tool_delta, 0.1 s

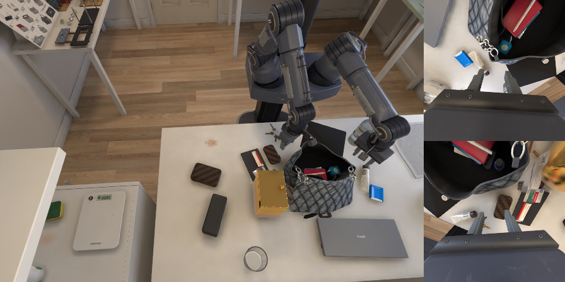R 314 862 515, 4 100 5, -80 6 -60, 45. L 584 823 422, 14 99 6, -55 3 84, 47. Base. Camera 1746, -1 85 52, 100 1 0

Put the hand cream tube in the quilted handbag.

R478516541495502524518 L475475515495506470500 B500500500
